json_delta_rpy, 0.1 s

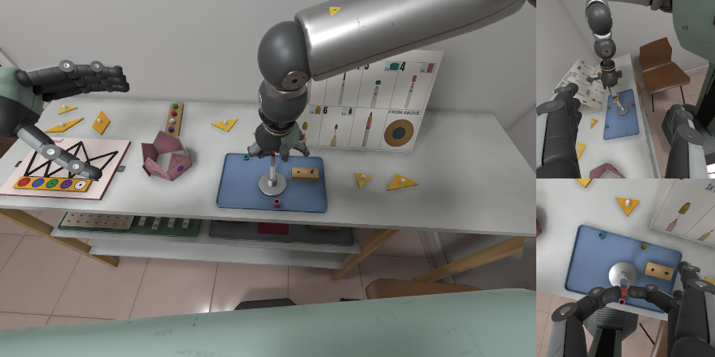R 508 -46 155, 33 1 -94, 20 -98 6, 7, tips 0 -14 129, 23 79 145, 0 10 130, -23 79 145. L 405 224 362, -4 -93 -36, -90 19 -40, 126, tips 0 76 145, 23 -74 147, 0 -74 147, -23 -74 147. Camera 126 -3 604, 56 -4 -83, -7 -100 0

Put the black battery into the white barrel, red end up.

{"right": {"position": {"x": 10.1, "y": 7.1, "z": -3.5}, "rotation": {"roll": 0.1, "pitch": 1.5, "yaw": -1.0}, "grip": 0.11, "thumb": {"thumb_x": 0.0, "thumb_y": -4.9, "thumb_z": 0.0}, "index": {"index_x": 0.0, "index_y": 2.2, "index_z": -1.1}, "middle": {"middle_x": 0.0, "middle_y": 4.6, "middle_z": -0.4}, "ring": {"ring_x": 0.0, "ring_y": 2.2, "ring_z": -1.1}}}
